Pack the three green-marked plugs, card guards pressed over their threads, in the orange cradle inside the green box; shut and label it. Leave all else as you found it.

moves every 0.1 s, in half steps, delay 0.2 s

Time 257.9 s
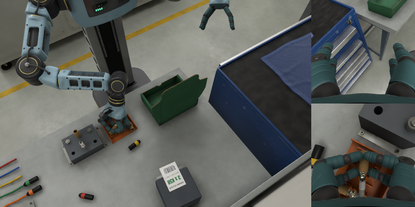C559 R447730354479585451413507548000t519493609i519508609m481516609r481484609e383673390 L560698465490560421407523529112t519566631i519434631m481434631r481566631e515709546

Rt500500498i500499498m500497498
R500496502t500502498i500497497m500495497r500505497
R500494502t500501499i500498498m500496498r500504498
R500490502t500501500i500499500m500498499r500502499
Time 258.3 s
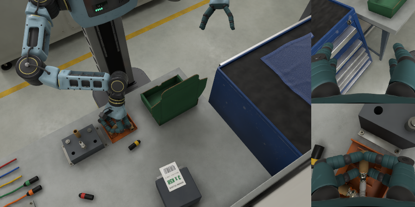C559 R447730354479585451413507548000t519493608i519507608m481515609r481486609e383673390 L560698465490560421407523529112t519566631i519434631m481434631r481566631e515709546

R498484501t500500501
R498478501t500501500
R498472501t500500499
R498470501t500500499i500499499
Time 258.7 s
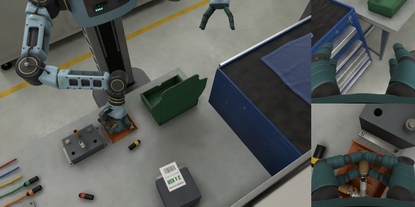C559 R447728354479585451413507548000t519493609i519507608m481516609r481486609e383672389 L560698465490560421407523529112t519566631i519434631m481434631r481566631e515709546

R498470501
R498478501
R498486500t500502499i500497498m500495497r500504498
Rt500503498i500495497m500493496r500506496
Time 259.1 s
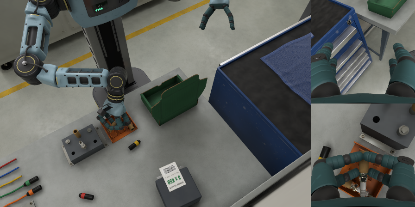C559 R447724355480585451413507548000t519493608i519507608m481516609r481486609e383670389 L560698465490560421407523529112t519566631i519434631m481434631r481566631e515709546

Rt500501500i500499500m500498499r500502499
R498498501m500498499
hold
R498500501500498500500
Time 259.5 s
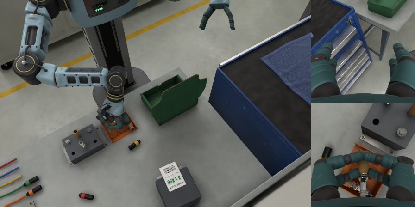C559 R447723354479585451413507548000t519493608i519506608m481515609r481486609e383670389 L560698465490560421407523529112t519566631i519434631m481434631r481566631e515709546

R498500500501488502500i500500499
R499502498502478507500
R499502496505464512500
R500504494507454514500
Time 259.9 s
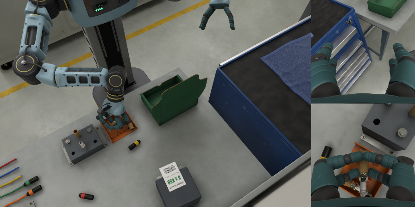C559 R447723354480585451411506545000t519493608i519507608m481515609r481486609e382670389 L560698465490560421407523529112t519566631i519434631m481434631r481566631e515709546

R500504494508448516500
R500504494508446516500
R500504494508446518500
R500504492508446516500
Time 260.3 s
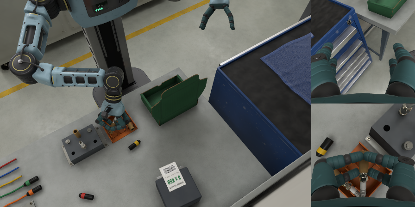C559 R448723353485585449403498524000t519493608i519507608m481515609r481486609e380668389 L560698465490560421407523529112t519566631i519434631m481434631r481566631e515709546

R500502492508446516500
R500504494508446516500
R500504494508446518500
R500504492508446518500
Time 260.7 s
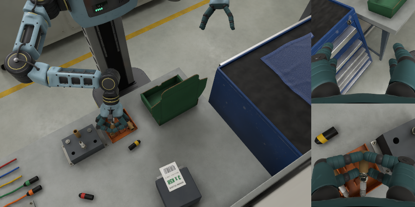C559 R448724351493587450402486488000t519493608i519507608m481515609r481486609e377667389 L560698465490560421407523529112t519566631i519434631m481434631r481566631e515709546

R502502492508446518500
R500502492510446517500
R500502494509454515500
R499502496507462512500
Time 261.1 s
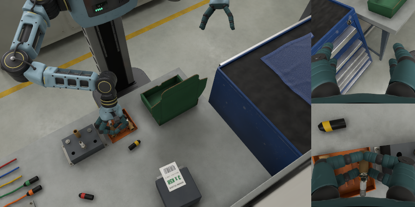C559 R449725350498588453411477461000t519493608i519507608m481515609r481486609e375665389 L560698465490560421407523529112t519566631i519434631m481434631r481566631e515709546

R500500498502476507500
hold
hold
hold
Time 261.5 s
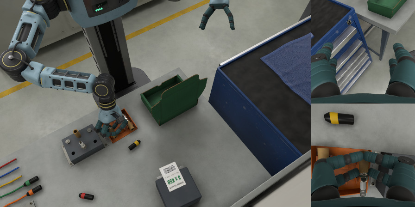C559 R449726349502590457426473439000t519493608i519507608m481515609r481486609e374664389 L560698465490560421407523529112t519566631i519434631m481434631r481566631e515709546

R498500501500500500500
hold
R498502501
R500508502
R500514502
R500516502
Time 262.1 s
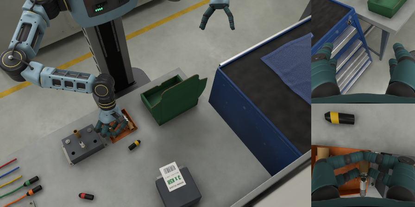C559 R449726349503590457426473439000t519493608i519507608m481515609r481486609e374664389 L560698465490560421407523529112t519566631i519434631m481434631r481566631e515709546

R500514502
R498512501
R498510501
hold
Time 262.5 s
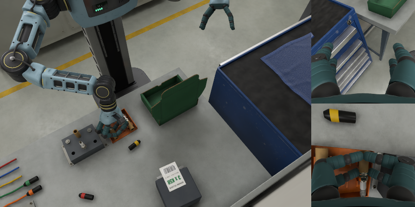C559 R449729349503590457426473439000t519493608i519507608m481515609r481486609e374665389 L560698465490560421407523529112t519566631i519434631m481434631r481566631e515709546

hold
hold
hold
Rt500497500i500502500m500499499r500500499
Rt500492501i500507501m500501500r500498500
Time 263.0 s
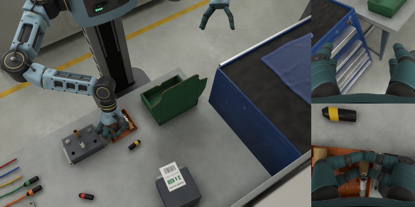C559 R449730349503590457426473439000t519493608i519507608m481515609r481486609e374666389 L560698465490560421407523529112t519566631i519434631m481434631r481566631e515709546

Rt500489501i500510501m500503500r500496500
Ri500509501m500503500
Rt500495500m500503500r500497500
Rr500499500
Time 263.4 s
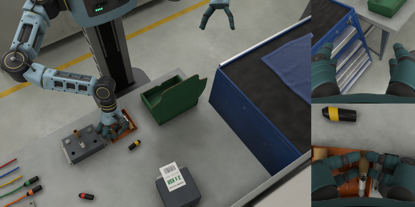C559 R449730349502590457426473439010t519486609i519513609m481516609r481484609e374666389 L560698465490560421407523529112t519566631i519434631m481434631r481566631e515709546

Rm500502501
R498494500
R496474499m500502501
R490450500504502499500
R465434493515506500500m500499500
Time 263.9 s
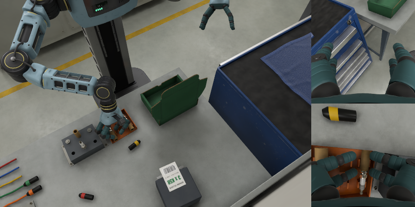C559 R449730349502590457426472439021t519481609i519518609m481519609r481481609e374665389 L560698465490560421407523529112t519566631i519434631m481434631r481566631e515709546

R438428484527510499500m500499500
R415432479535516499500
R403436476540518498500
R399440475542520498500
